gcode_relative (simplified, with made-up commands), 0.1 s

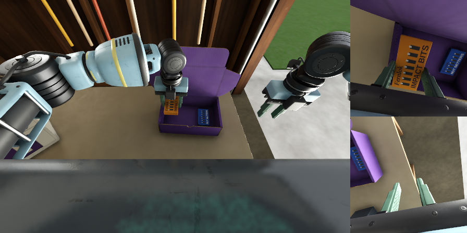R 384 -309 1030, 0 3 -100, -8 -100 -3, 36. L 474 14 972, 1 2 -100, -6 -100 -2, 55. Base. Head 0 56. Camera 123 0 1399, 56 0 -83, 0 -100 0

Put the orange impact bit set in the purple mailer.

T2 G91 G1 X0.5 Y-0.9 Z0.1 A0.1 B-0.4 C-0.6 S46.9
